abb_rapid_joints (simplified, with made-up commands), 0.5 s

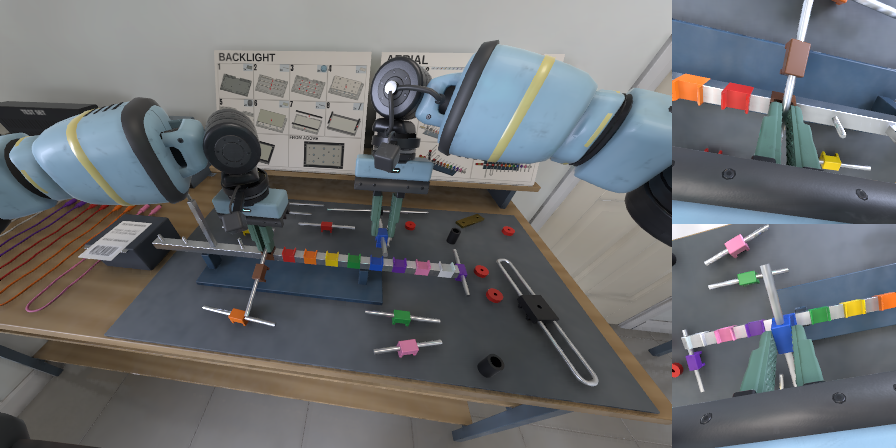R joints 135 13 -94 74 -60 101 -117, 503 -45 163, -29 1 -96, 1 100 1, 17. L joints 130 40 -93 105 98 -91 62, 500 179 103, 1 0 -100, 4 100 0, 7. Torso joints 372. Base. Camera 207 8 431, 74 8 -66, 10 -99 0
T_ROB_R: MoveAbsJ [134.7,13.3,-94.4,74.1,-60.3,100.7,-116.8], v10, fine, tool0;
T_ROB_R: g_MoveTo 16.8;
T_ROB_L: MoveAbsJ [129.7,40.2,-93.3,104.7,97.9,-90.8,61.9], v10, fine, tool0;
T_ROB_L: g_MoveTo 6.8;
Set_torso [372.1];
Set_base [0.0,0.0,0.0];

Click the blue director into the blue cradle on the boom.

T_ROB_R: MoveAbsJ [134.8,13.3,-94.4,73.9,-60.2,100.9,-116.9], v10, fine, tool0;
T_ROB_R: g_MoveTo 0.4;
T_ROB_L: MoveAbsJ [130.4,40.5,-92.0,104.6,99.2,-92.0,61.8], v30, fine, tool0;
T_ROB_L: g_MoveTo 0.1;
Set_base [0.0,-0.2,0.0];
